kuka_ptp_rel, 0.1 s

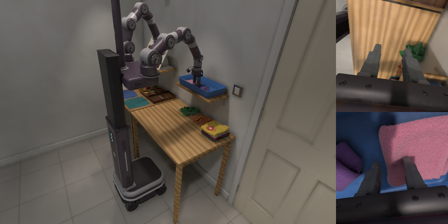R joints -10 59 8 75 5 33 6, 566 -92 356, 9 6 -99, 0 100 6, 43. L joints 12 11 29 109 4 31 -106, 382 251 471, -1 -4 -100, 100 0 -1, 41. Torso joints 992. Base. Camera -498 -1235 951, 48 72 -50, 84 -55 2

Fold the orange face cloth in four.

R: PTP_REL {A1 -0.23, A2 -0.50, A3 -0.07, A4 0.29, A5 -1.33, A6 0.29, A7 1.29}
